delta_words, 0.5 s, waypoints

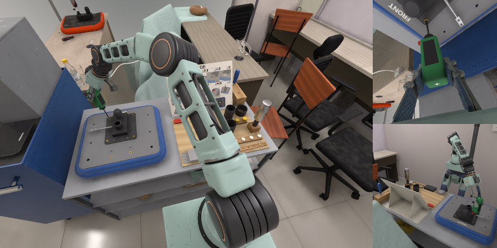R -460 516 601, -57 81 15, -26 0 -97, 41. Base. Camera 773, 0 78 62, 100 0 0

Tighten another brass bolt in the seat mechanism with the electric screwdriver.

R right 1 up 15 ccw 1 tipright 1 close 9 B500500500
